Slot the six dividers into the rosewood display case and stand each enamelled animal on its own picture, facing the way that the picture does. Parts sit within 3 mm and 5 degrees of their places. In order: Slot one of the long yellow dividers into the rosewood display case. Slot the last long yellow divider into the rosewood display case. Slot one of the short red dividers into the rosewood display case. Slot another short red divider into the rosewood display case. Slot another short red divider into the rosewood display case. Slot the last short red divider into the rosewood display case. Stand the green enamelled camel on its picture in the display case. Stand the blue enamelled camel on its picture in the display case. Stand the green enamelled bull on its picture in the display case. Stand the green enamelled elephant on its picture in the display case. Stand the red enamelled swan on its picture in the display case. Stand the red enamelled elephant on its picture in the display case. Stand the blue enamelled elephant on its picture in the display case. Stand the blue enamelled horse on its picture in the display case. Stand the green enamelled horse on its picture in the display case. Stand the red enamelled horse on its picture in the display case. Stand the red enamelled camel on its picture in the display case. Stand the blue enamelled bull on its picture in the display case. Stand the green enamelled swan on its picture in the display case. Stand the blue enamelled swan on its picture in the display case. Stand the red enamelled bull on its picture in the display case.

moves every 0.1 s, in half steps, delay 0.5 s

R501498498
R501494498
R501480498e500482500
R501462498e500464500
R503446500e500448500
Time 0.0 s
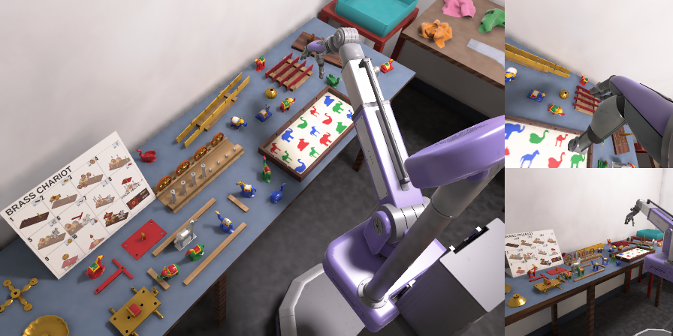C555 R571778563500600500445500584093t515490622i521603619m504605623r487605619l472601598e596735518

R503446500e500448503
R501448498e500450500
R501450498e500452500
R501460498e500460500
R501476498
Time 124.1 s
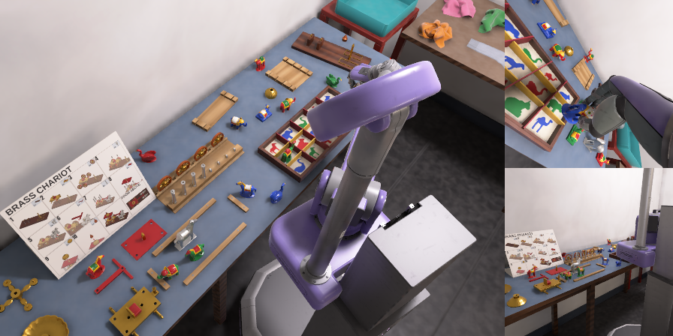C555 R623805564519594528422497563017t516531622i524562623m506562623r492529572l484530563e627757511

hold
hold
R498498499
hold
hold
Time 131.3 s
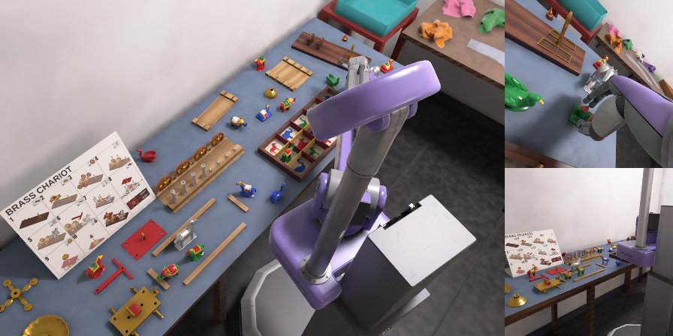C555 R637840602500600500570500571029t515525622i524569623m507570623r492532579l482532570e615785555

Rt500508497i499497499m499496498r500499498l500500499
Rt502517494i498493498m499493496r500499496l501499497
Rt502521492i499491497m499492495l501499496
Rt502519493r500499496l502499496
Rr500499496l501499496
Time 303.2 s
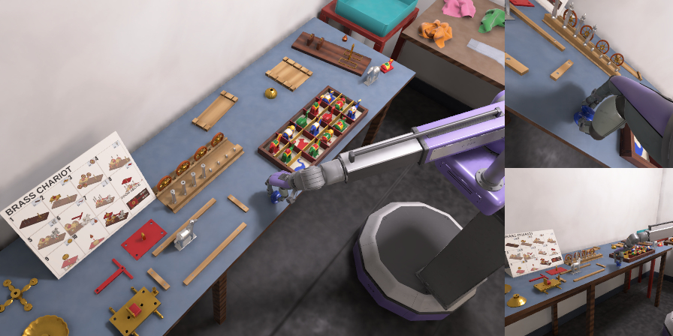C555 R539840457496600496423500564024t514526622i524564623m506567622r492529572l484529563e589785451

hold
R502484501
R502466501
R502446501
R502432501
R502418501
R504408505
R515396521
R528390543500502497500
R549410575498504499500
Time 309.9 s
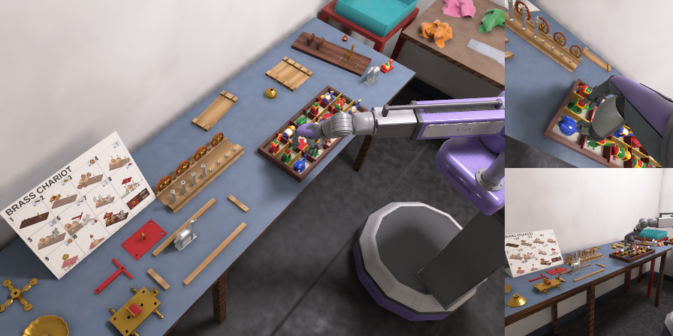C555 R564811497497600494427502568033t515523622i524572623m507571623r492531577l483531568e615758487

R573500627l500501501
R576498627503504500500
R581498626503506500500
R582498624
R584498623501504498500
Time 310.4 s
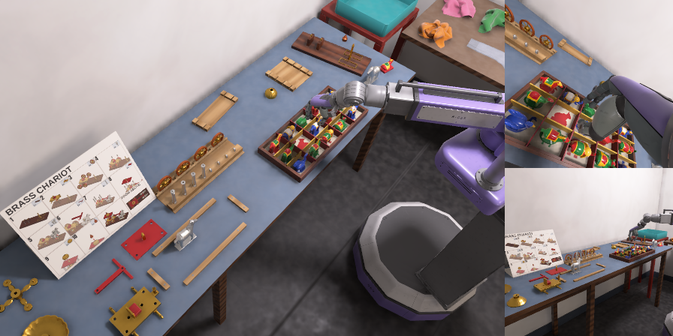C555 R579808529497600495429502570032t515524622i524572623m507571623r492531579l482532570e629757512

R586498620502504497500
R588498616504506498500
R591500616503506500500
R592500614503506500500
R595498614
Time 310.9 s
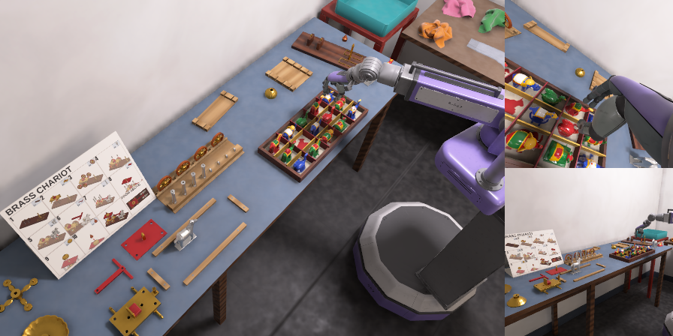C555 R597808558497600496432501573032t515524622i524572623m507571623r492531579l482532570e643757532

R600498610502504497500
R601498609501506498500
R604498605503506500500
R605498604503504500500
R609500602502504497500
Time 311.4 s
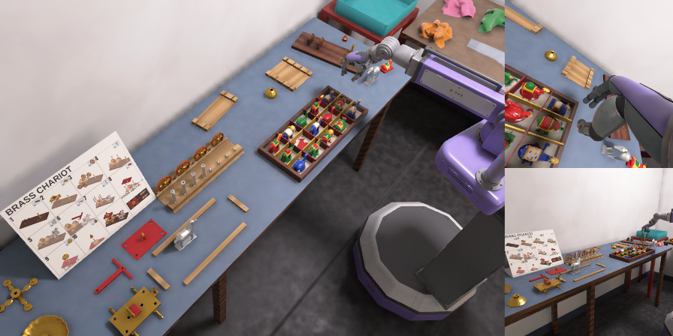C555 R621808591498600497435501576032t515524622i524572623m507571623r492531579l482532570e664757558

R609500599502506497500
R611498596
R614498595503504500500
R608500586503504500500
R595506574502506497500
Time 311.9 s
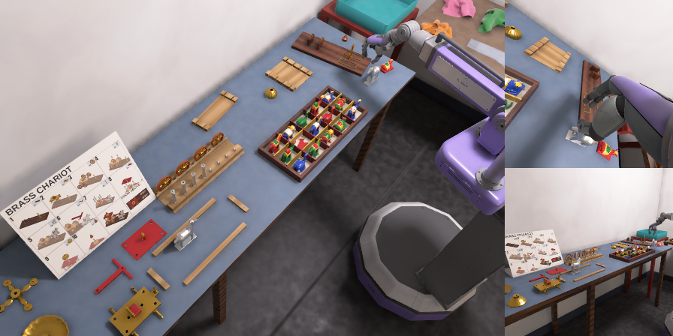C555 R647807618498600498437500578032t515524622i524572623m507571623r492531579l482532570e683757580

R569518551
R536534526
R511536505
R501526498
R500512497
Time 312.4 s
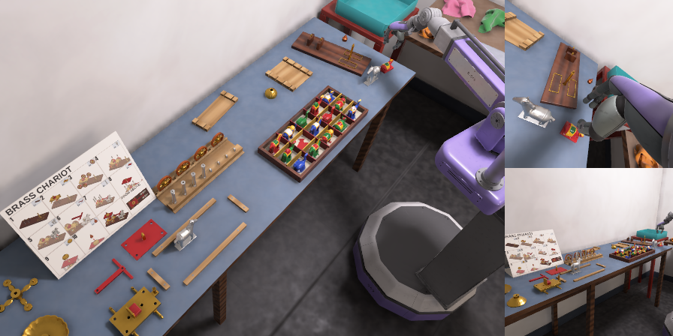C555 R674808641499600499440500580032t515524622i524572623m507571623r492531579l482532570e703757599

hold
hold
hold
hold
hold
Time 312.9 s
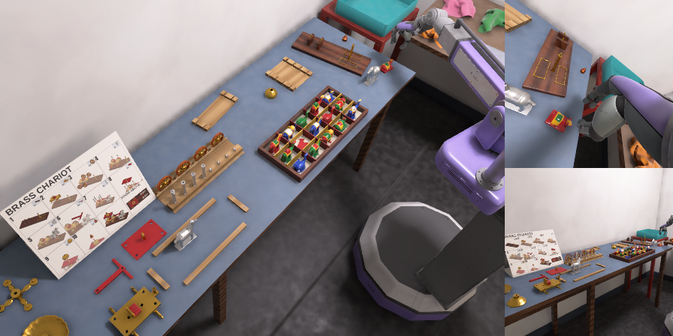C555 R681815647500600500442500581032t515524622i524572623m507571623r492531579l482532570e706763602

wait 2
R501510498t500499500m500501500
R502526501
R502550504
R502570504500498500500
R503580502
R503578500
R501564498
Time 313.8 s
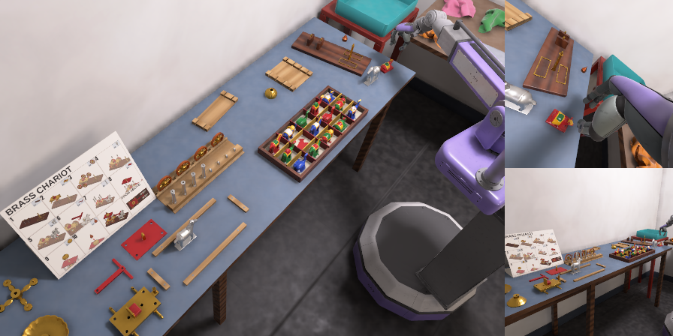C555 R681817647500600500442500581033t515523622i524572623m507572623r492531579l482532570e706765602

R501546498
R501526498
R501512498
hold
hold
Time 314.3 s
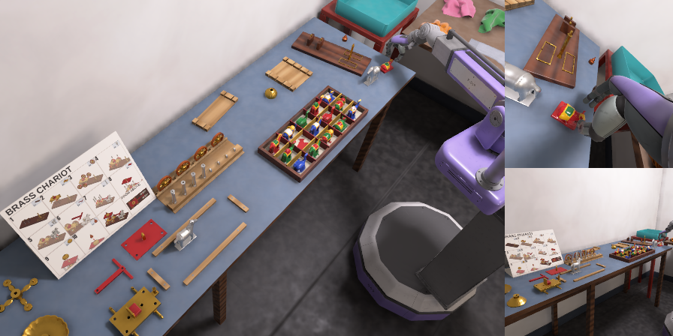C555 R681836647500600500441500581034t515523622i524572623m507572623r492531579l482532570e707780603

hold
R501502498t500503500i500494500m500497500
R501504498t500505500i500492500m500495500
R501504498i500492499
Rt500504500i500492499m500495500
Rt500503500m500495500
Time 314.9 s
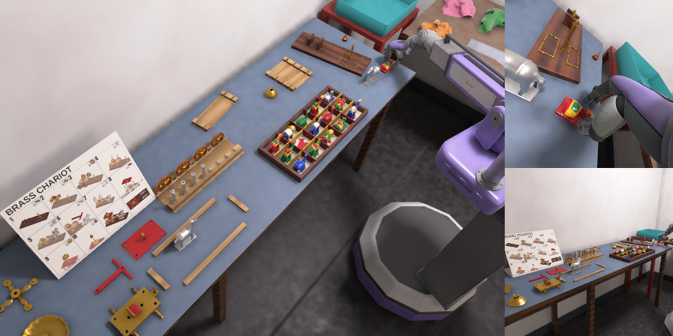C555 R681840647500600500441500581034t515523622i524572623m507572623r492531579l482532570e706784603

Rt500504500m500495500
Rt500499500i499502500m500495500
Rm500495500
Rm500495500
Rm500495500
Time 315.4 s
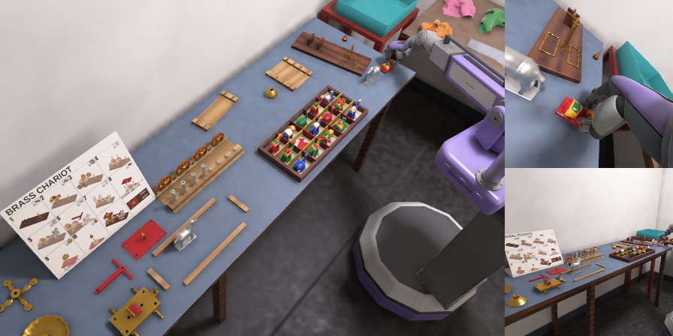C555 R681841647500600500441500581020t515528622i524561623m507566623r492531579l482532570e706784603

Rt501504499i500497499m500499499
Rt501512497i500494499m499497498r500499497l500499498
Rr500499496l501499496
Ri499496499m499495498r500499496
Rt501511497i499494499m500493497r500499496l502500496
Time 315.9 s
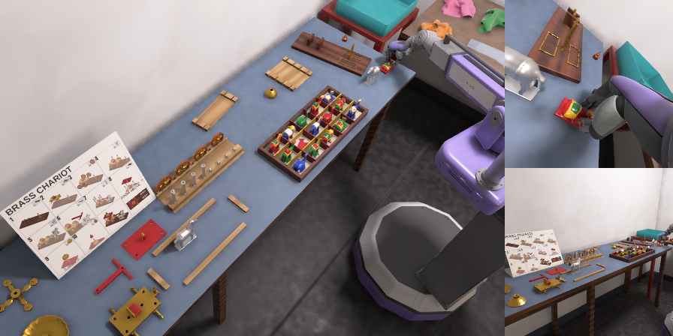C555 R681841647500600500441500581018t515527622i523563623m507558623r492531579l482532570e706784603

Rt501513496i499493498m500492496r500499496l501500496
Rr500499496l501499496
Rt501515495i499492498m499491496r500499496l501499496
Rt501516495r500499496l501500496
Rr500499496l500500497
Rt502517495r500499496l500500498
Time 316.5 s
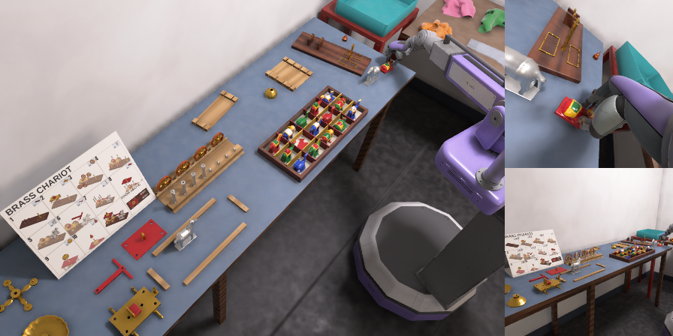C555 R681841647500600500441500581013t515530621i524560622m506558623r492530574l483531565e706784603

Rt502517494i498493498r500500496l500500498
Rt502518494m500491496
Ri498492498r500500497
Rl501500503
hold
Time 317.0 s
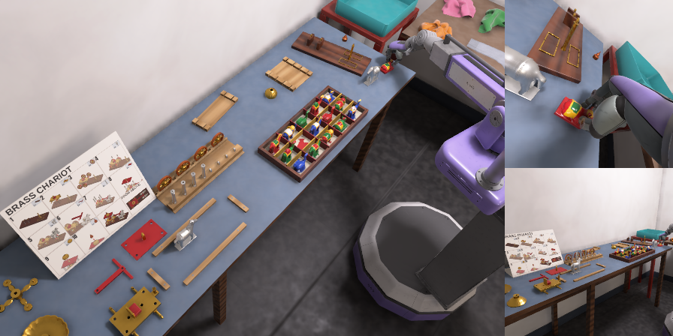C555 R681841647500600500441500581012t515530622i524558622m506557622r492528568l484531559e706784603

hold
Rm499490496l501500503
hold
hold
hold
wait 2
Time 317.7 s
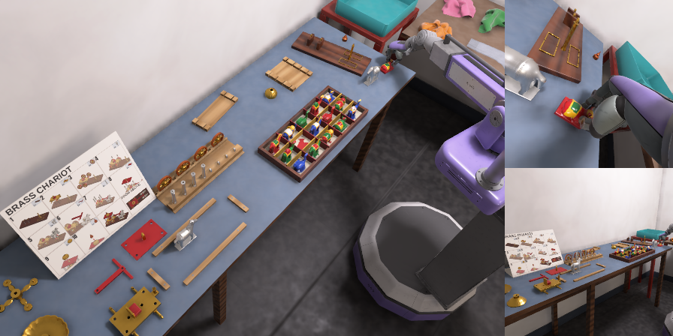C555 R681841647500600500441500581012t515530622i523558622m506557622r492528566l484531558e706784603

hold
R501484498
R501468498
R502448501
R502434501
R501420498
R498408496
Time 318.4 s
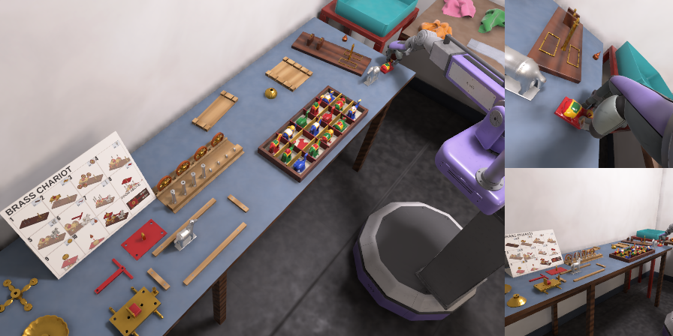C555 R681840647500600500441500581012t515530622i523558622m506557623r493528566l484530559e706784603

R487394491
R471386479
R439406455500496503500
R409438434
R393472419500494500500
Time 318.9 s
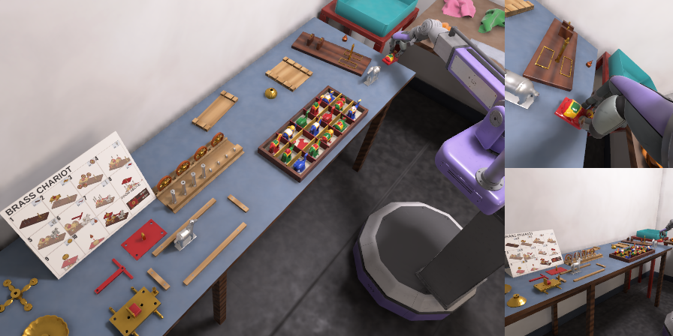C555 R681823647500600500441500581012t515530622i523558622m506557623r493528566l484530559e706769602

R389490411500494500500
R390498410500494500500
R393498409499494502500
R394498405500494503500
R398498406500494503500
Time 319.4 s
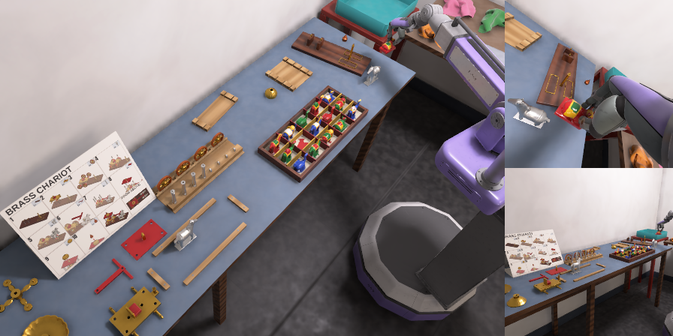C555 R665803635500600500439500579012t515530622i523558622m506557623r493528566l484530559e694754592

R400498403
R401498401499496502500
R405498399499494502500
R407500397499494502500
R408500396499494502500
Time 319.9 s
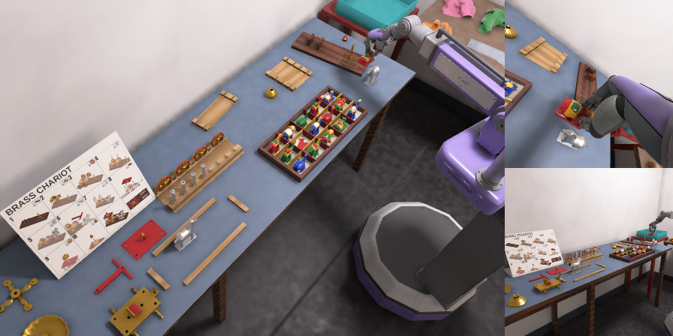C555 R637803612500600501435499576012t515530622i523558622m506557623r493528566l484530559e673754572

R410498392499494502500
R413498392499494502500
R414498390499494502500
R416498387499494502500
R419498387499494502500
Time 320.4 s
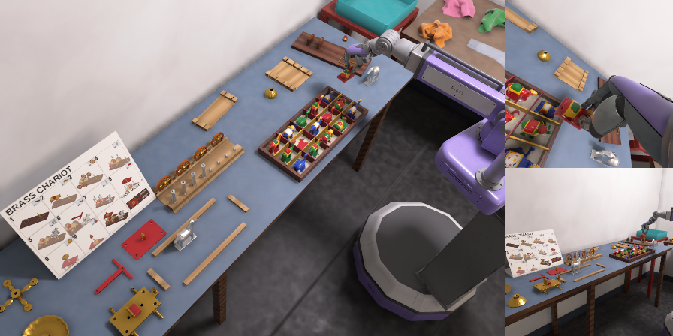C555 R612803586500600501432499573012t515530622i523558622m506557623r493528566l484530559e654754552

R422498383499494502500
R426498384499494502500
R429496387499494502500
R436500394
R453514419499496502500
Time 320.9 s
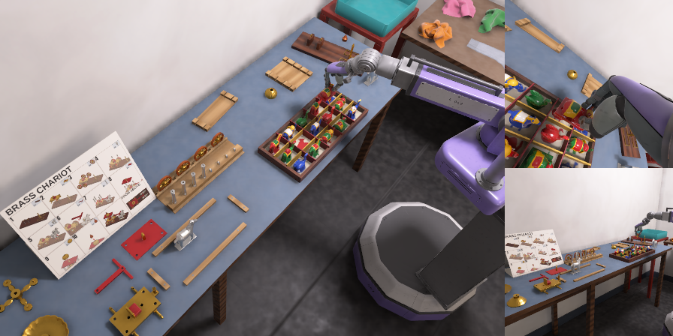C555 R590803557499600501429499570012t515530622i523558622m506557623r493528566l484530559e636754530

R471530444
R488540476
R496544492
R503544500
R504538501
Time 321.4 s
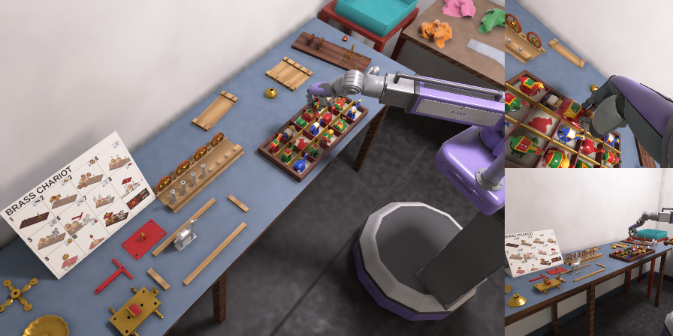C555 R573804530499600502426498567012t515530622i523558622m506557623r493528566l484530559e621755509

R502526501
R502512501
R502502501
hold
hold
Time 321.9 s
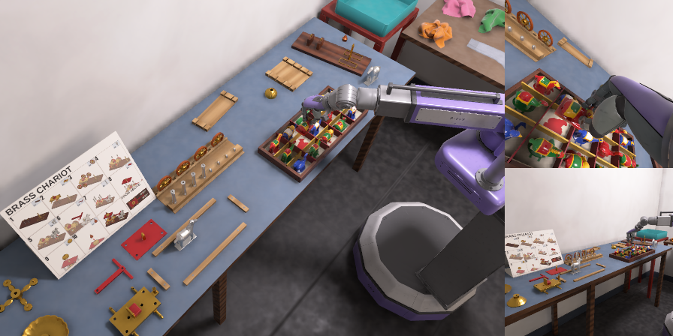C555 R571815527499600501426498567012t515530622i523558622m506557623r493528566l484530559e620764507

hold
hold
R503498502
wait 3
R503510500
R504524501500498503500
R504548501
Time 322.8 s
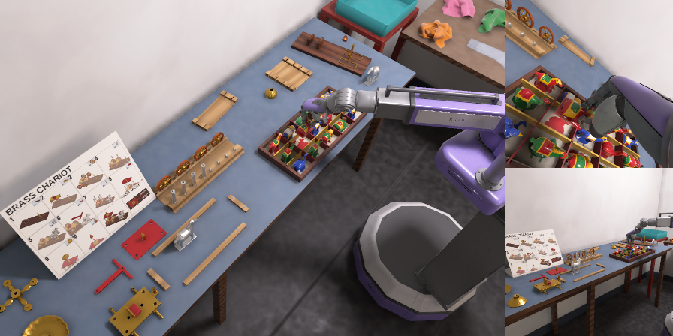C555 R571817527498600501426498567012t515530622i523558622m506557623r493528566l484530559e620765507

R503566502
R502572501499500502500
R503566500
R503550500
R502534501
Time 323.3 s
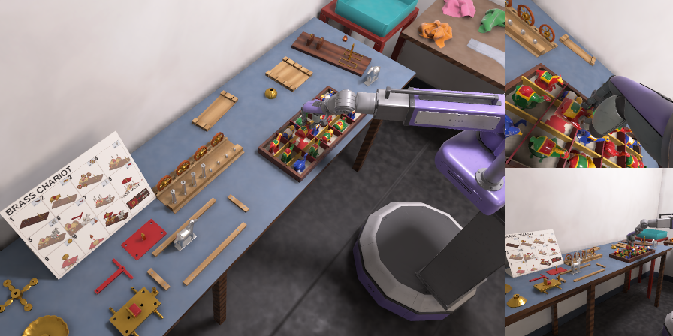C555 R571821527498600501425497566012t515530622i523558622m506557623r493528566l484530559e620767507

R502516501
R502506501
hold
hold
Rt501514496i499494499m500493497r500500498l500500502
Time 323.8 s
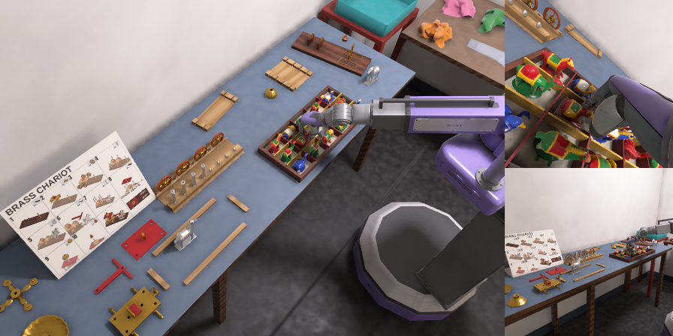C555 R571837527497600501425497566012t515530622i523558622m506557623r493528566l484530559e621781507

R501500498500502500500t500505499i500498500m500498499r500500499l500500501
Rt500499500i500501500m500501500r499500500l501500500
R503500500500500500500r499500500l501500500
Rt500499500i500501500m500501500r500500499
R504498498i500501500r500500499
R504498498t500498500i500503501m500503500
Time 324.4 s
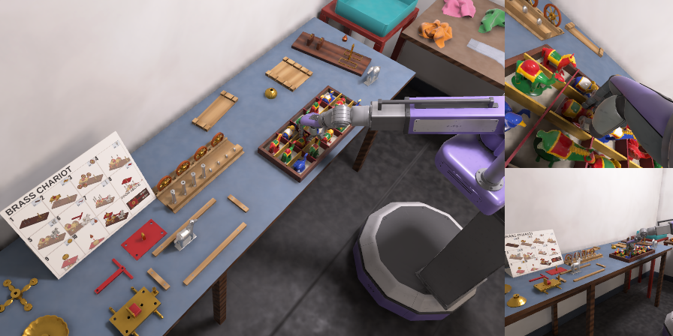C555 R571839527497600501425497566012t515530622i523558622m506557623r493528566l484530559e621783508

Rt500495500i500509501m500508500r500500503l500500502
Rt501496500i500508501m500509500l499501505
Rt501498500i500505500m500506500r499502506l499500505
Rr499502506l499501508
R502492501l500501506
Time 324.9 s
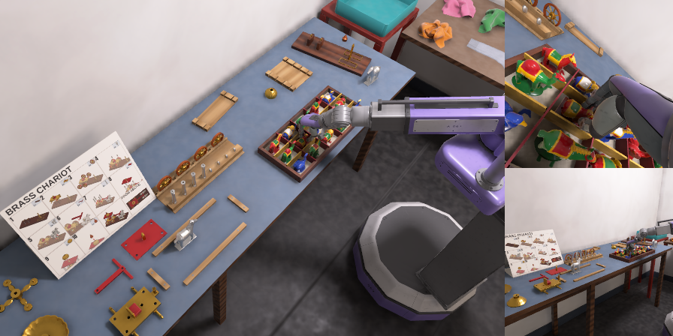C555 R571839527497600501425497566017t514528622i523560622m506559623r492528567l483530559e621783507

R502482501i501500500r500501503l500502505
R503464500r500501502
R503444500t500501500r500501502l500501502
R503438500t500502500
R502444501l500500501
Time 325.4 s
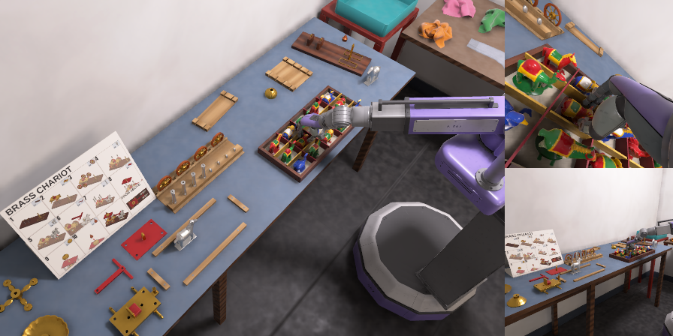C555 R572839527497600501425497566027t515526622i523568623m506568623r492530574l482531566e621783507

R502462501
R500480500
R500492500l501500501
hold
hold
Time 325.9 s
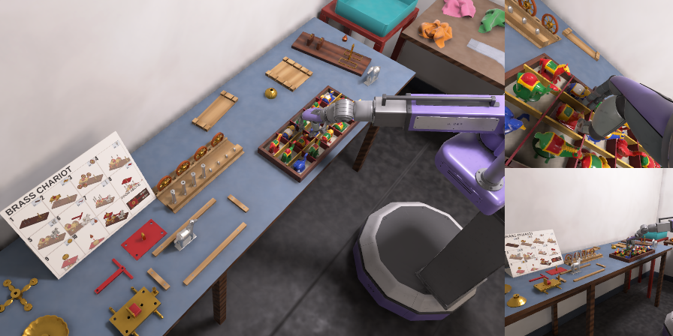C555 R572828527497600501425497566027t515526622i524568623m506568623r492531578l482532570e621773507

hold
hold
R502482501t500499500i500502500m500502500
R502462501t500495500i500505500m500506500
R503430500t500492500i500508500m500509500
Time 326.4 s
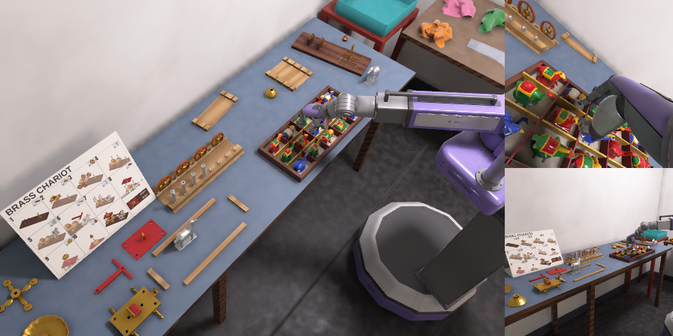C555 R571824527497600501425497566027t515526622i524568623m506568623r492531578l482532570e621771507

R506404505500498500500t500490500i500510500m500510500
R516386526500490500500t500489500i500511500m500510500
R530388554500482500500t500491500i500509500m500508500
R548412587500470500500
R560438611500462500500
R567464626500458500500
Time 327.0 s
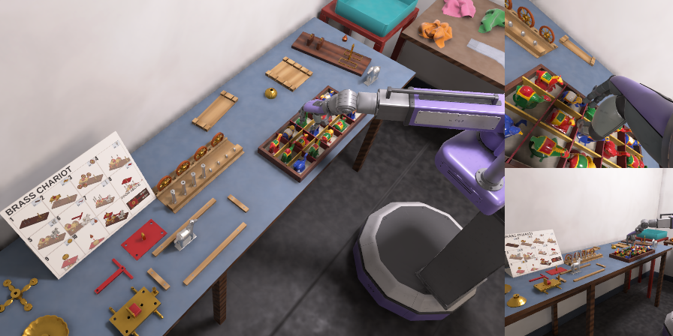C555 R571814527497600501425497566039t515521622i524575623m506575623r492531578l482532570e622761507

R569478629500456500500
R570494628500456500500
R566502623500458500500
R559506610500462500500
R550506594502468501500
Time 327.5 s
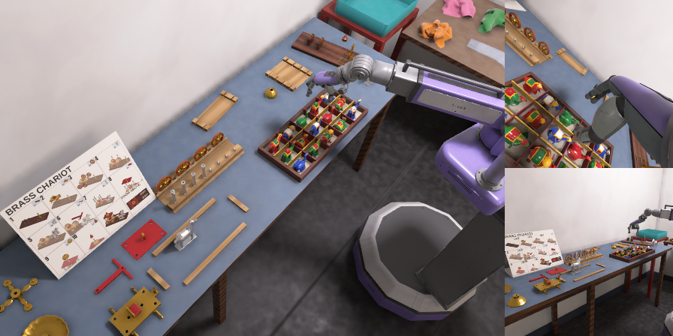C555 R581792546497600500412497548059t515510622i524585623m506585623r492531578l482532570e635745530

R540504571502476501500
R531502550501482498500
R519500529501490498500
R509500514
R505500504500498500500
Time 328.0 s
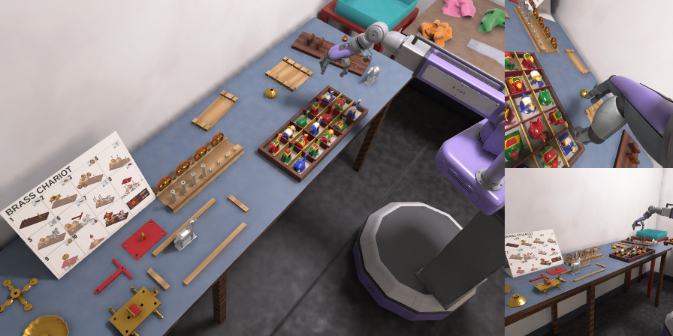C555 R597792576497600498401497514060t515510622i524585623m506585623r492531578l482532570e647745563

hold
R503498500
hold
hold
hold
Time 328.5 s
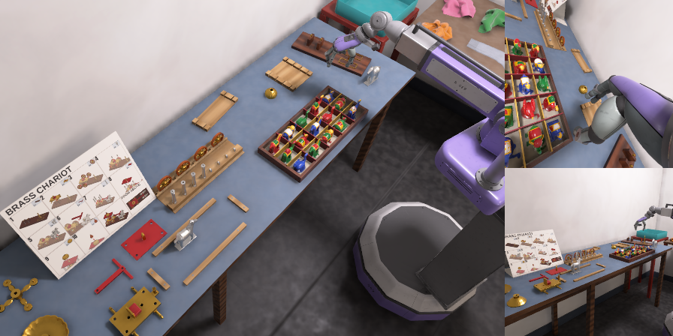C555 R602793585497600499400497503060t515510622i524585623m506585623r492531578l482532570e650746571

hold
hold
hold
hold
hold
